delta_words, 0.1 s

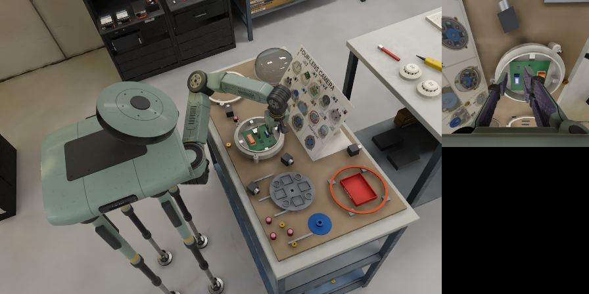R 61 1180 936, -6 98 17, -95 -1 -33, 30. Base. Camera 1312, -11 80 59, 99 14 0

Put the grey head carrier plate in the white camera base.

R right 21 down 14 near 47 tipnear 3 open 4 B500500500
